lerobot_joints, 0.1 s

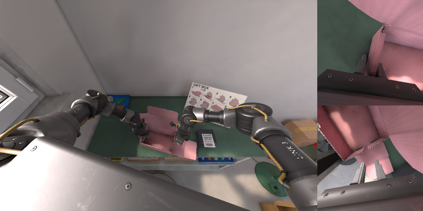R joints 71 3 -113 87 -65 -18 97, 422 -40 902, 0 0 -100, 97 -23 0, 26. L joints 59 30 -118 90 -36 -38 142, 428 230 800, 23 0 -97, 1 -100 0, 22. Torso joints 935. Base. Camera 118 21 1625, 60 18 -78, 29 -96 0
{"right_j1.pos": 71.1, "right_j2.pos": 3.1, "right_j3.pos": -113.0, "right_j4.pos": 86.9, "right_j5.pos": -64.9, "right_j6.pos": -17.6, "right_j7.pos": 97.0, "right_grip.pos": 24, "left_j1.pos": 58.7, "left_j2.pos": 29.7, "left_j3.pos": -118.4, "left_j4.pos": 90.4, "left_j5.pos": -35.7, "left_j6.pos": -37.8, "left_j7.pos": 142.3, "left_grip.pos": 20, "t1.pos": 934.7, "forward.pos": 0.0, "left.pos": 0.0, "turn_left.pos": 0.0}

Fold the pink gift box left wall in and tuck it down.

{"right_j1.pos": 70.2, "right_j2.pos": 7.0, "right_j3.pos": -111.2, "right_j4.pos": 89.0, "right_j5.pos": -66.1, "right_j6.pos": -18.8, "right_j7.pos": 104.9, "right_grip.pos": 0, "left_j1.pos": 57.2, "left_j2.pos": 28.5, "left_j3.pos": -119.0, "left_j4.pos": 87.8, "left_j5.pos": -33.1, "left_j6.pos": -38.7, "left_j7.pos": 141.1, "left_grip.pos": 20, "t1.pos": 933.4, "forward.pos": 0.1, "left.pos": 0.0, "turn_left.pos": 0.0}
